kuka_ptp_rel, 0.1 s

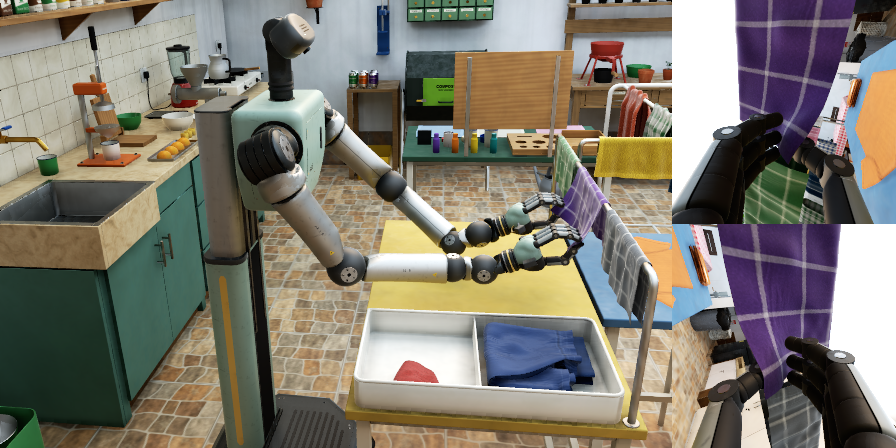R joints 24 -9 -17 64 19 24 -1, 797 -80 216, 92 0 39, -39 1 92, 6, tips 0 -14 145, 23 10 147, 0 10 147, -23 10 147. L joints 41 18 -72 61 61 -4 44, 790 149 219, 92 0 40, 40 1 -92, 2, tips 0 10 145, 23 -10 147, 0 -10 147, -23 -10 147. Torso joints 745. Base. Camera 504 -1614 869, -18 91 -37, 98 18 -4

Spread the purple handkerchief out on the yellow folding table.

R: PTP_REL {A1 -0.03, A2 0.09, A3 -0.04, A4 0.07, A5 -0.04, A6 -0.35, A7 -0.09}
R: GRIP(0.2)
R: SET_thumb({thumb_x 0.0, thumb_y 1.3, thumb_z 0.0})
R: SET_index({index_x 0.0, index_y -1.9, index_z 0.0})
R: SET_middle({middle_x 0.0, middle_y -1.4, middle_z 0.0})
R: SET_ring({ring_x 0.0, ring_y -1.7, ring_z 0.1})
L: PTP_REL {A1 0.01, A2 -0.22, A3 0.06, A4 -0.49, A5 -0.05, A6 0.21, A7 0.19}
L: GRIP(0.0)
L: SET_thumb({thumb_x 0.0, thumb_y -1.6, thumb_z 0.0})
L: SET_index({index_x 0.0, index_y 1.4, index_z 0.0})
L: SET_middle({middle_x 0.0, middle_y 1.4, middle_z 0.0})
L: SET_ring({ring_x 0.0, ring_y 1.4, ring_z 0.0})
